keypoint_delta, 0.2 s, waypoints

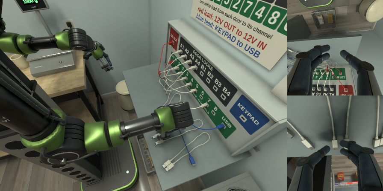R 41 611 284, -14 99 -9, 37 -3 -93, 24, tips 0 -21 145, 12 20 146, -12 20 147. L -224 492 649, 37 93 4, -10 0 99, 24, tips 0 21 146, 12 -20 146, -12 -20 146. Base. Camera 657, -4 76 64, 100 5 0

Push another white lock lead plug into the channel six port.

R497524499504500496500500505t500504499i500497499m500496499 L499500499502500497501500506t500499500i500500500m500500500 B500500500
